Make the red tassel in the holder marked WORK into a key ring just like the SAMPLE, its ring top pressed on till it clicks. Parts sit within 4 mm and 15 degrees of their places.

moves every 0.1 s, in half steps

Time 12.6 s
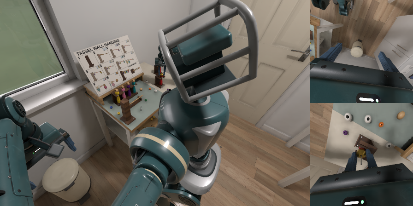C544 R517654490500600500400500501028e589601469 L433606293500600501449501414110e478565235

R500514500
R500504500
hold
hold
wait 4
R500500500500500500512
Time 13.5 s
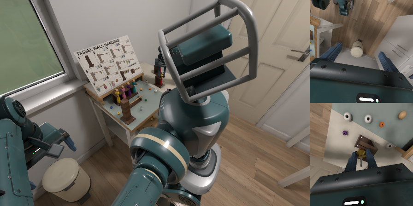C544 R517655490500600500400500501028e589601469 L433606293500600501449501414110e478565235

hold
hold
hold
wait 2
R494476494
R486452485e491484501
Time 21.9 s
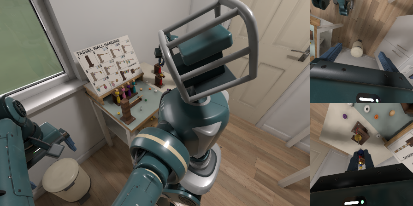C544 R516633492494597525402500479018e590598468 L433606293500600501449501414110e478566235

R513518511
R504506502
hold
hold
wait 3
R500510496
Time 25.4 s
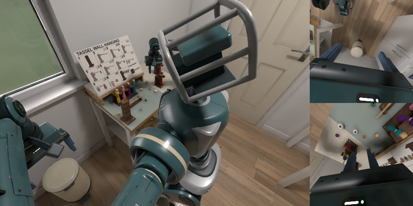C544 R498638470496598519403501474033e573588471 L433606293500600501449501414110e478566236

R432530419493496500500
R432530419493496500500
R432528419493494500500e410480488
R433528421492494498500e408482482
R431528422493496500500
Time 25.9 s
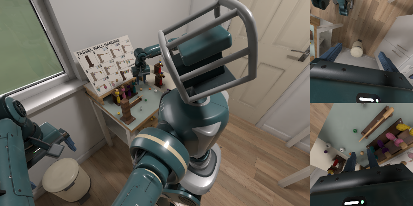C544 R478646448497599512405501470033e548583469 L433606293500600501449501414110e478566236

R431528422493496500500
R432528419493496500500
R432528419493496500500
R434530423495496499500e414510456
R434532423495494499500e418512451
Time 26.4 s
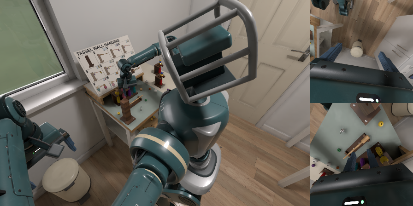C544 R459654426499600506406501466033e522585460 L433606293500600500449501414110e478566236

R437538424493494500500e424522450
R442552432493496500500
R451564445496496500500
R471562466496496500500
R487552487
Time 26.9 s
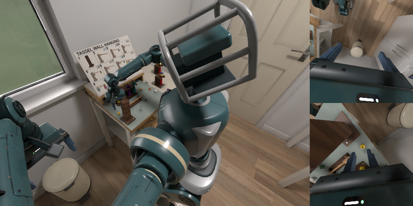C544 R444669410500600500407501462033e505594448 L433606293500600501449501414110e478566236

R496530498
hold
R500500500
hold
hold
hold
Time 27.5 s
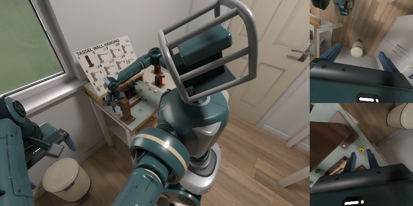C544 R444673409500600500407500462033e504596447 L433606293500600501449501414110e478566236

R500522500
R498540501
R500538500
R500524500
R500514500
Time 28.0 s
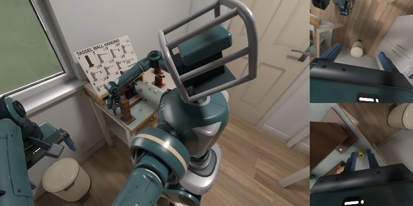C544 R444680409500600500407500462033e503600447 L433606293500600501449501414110e478566236

hold
hold
R500500500500500500481
hold
hold
hold
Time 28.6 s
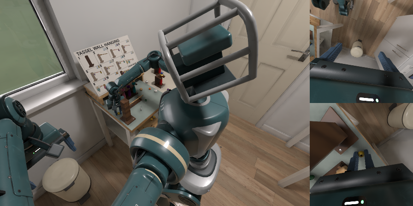C544 R443681409500600500407500462018e503601447 L433606293500600501449501414110e478566236

hold
hold
R501470502500500500495
R502438503500502500500
R511418515
R524414530500504500500
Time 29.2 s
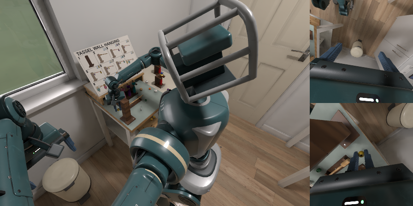C544 R445669411500600500407500463018e506595449 L433606293500600501449501414110e478566236

R540424548e555452542
R553440562499504498500e565462548
R560458571499504498500e574476551
R566468577499504498500e580486550
R567472579502504499500e585490545
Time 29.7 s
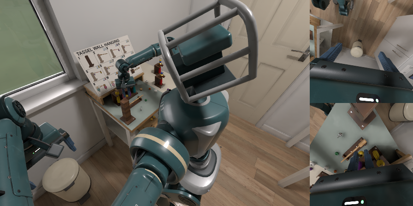C544 R460654428499600499406499466018e525586462 L433606293500600501449501414110e478566235

R566472577502506499500e585492538
R566472577
R567472579499504498500
R565470580499504498500
R565470580502504499500
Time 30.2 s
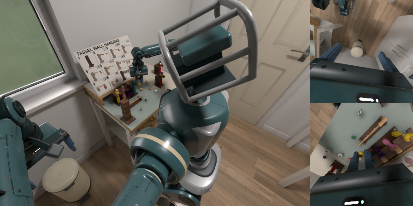C544 R479645449499600499404499470018e551586471 L433606293500600501449501414110e478566236

R566472577502504499500
R566472577501504497500e577510506
R566470577501506497500e573512501
R564470578e566514498
R565470580500504500500e562518496
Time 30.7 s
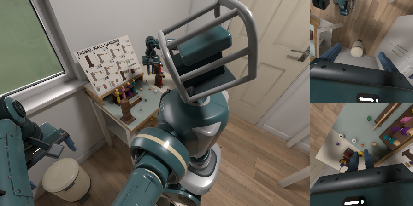C544 R498637470500600500403500474018e572590472 L433606293500600501449501414110e478566236

R565472580500504500500e557520494
R564478578502504499500e547518493
R562488575502504499500
R549506555
R529518534502502499500
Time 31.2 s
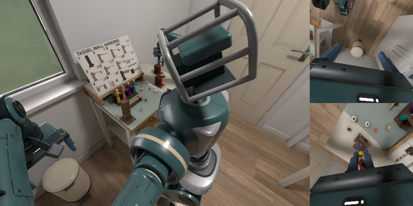C544 R515634489499600500403499477018e586596469 L433606293500600501449501414110e478566236

R512516516
R503506505
hold
hold
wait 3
R500510496
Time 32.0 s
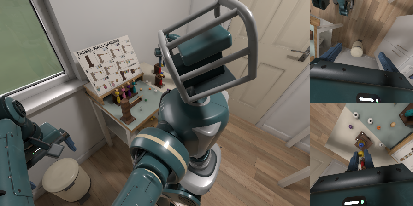C544 R517636491500600500402500478018e587597469 L433606293500600501449501414110e478566236

R500520493
R501526495
R501526497
R500530500
R500532500
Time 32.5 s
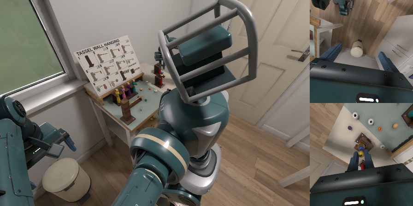C544 R517642490500600500402500478018e588598469 L433606293500600501449501414110e478566236

R500528500
R500522500
R500512500
R502504499
hold
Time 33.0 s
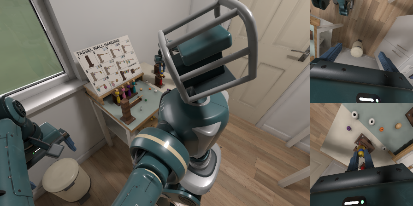C544 R517647490500600500402500478018e588600469 L433606293500600501449501414110e478566236

R500500500
R498500501500500500512
hold
hold
hold
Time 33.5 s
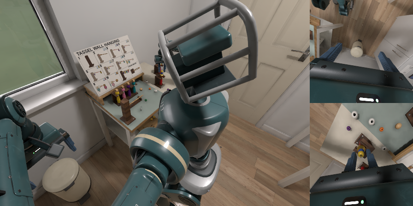C544 R517647490500600500402500478030e588600469 L433606293500600501449501414110e478566236

hold
hold
R498470497
R494446490500502500500
R482454462500504500500
R468478433500504500500
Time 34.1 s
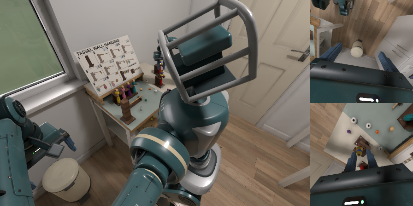C544 R514639484500600501402500480030e587598469 L433606293500600501449501414110e478566236

R460508419500504500500e475482505
R459532415498506501500e471482506
R459542415498506501500
R458544413498504501500
R457542411500504500500
